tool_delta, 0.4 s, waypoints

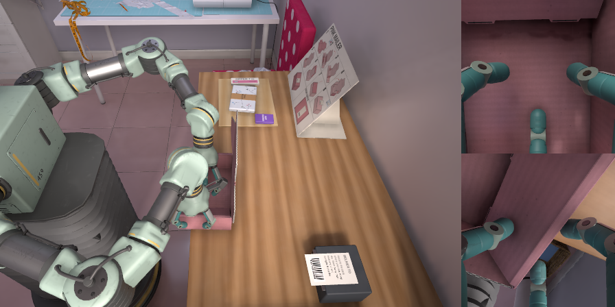R -92 736 405, 0 100 0, -2 0 -100, 52, tips 0 -36 147, 29 16 146, -29 16 146. L -78 767 533, -2 91 -41, -89 -21 -42, 61, tips 0 40 146, 35 -20 146, -31 -18 145. Base. Camera 1586, 1 75 66, 100 -1 0

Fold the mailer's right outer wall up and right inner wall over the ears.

R501503510500500500499t500502500i500500500m500500500 L495497512499501500526t500500500i500500500m469476500 B500500500
